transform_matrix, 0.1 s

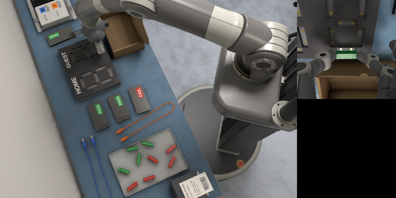R 680 -101 76, 3 -1 -100, 58 -81 3, 42, tips 0 -34 176, 30 96 176, 0 32 178, -30 96 176. Camera 285 505 1365, 8 -30 -95, -97 -25 0
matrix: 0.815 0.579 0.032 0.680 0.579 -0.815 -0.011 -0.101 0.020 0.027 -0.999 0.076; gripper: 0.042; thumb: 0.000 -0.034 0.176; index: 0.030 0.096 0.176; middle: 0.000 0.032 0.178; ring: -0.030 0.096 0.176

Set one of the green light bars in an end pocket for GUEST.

matrix: 0.815 0.578 0.033 0.680 0.579 -0.815 -0.011 -0.100 0.021 0.028 -0.999 0.067; gripper: 0.028; thumb: 0.000 -0.026 0.174; index: 0.030 0.095 0.176; middle: 0.000 0.020 0.175; ring: -0.030 0.095 0.176
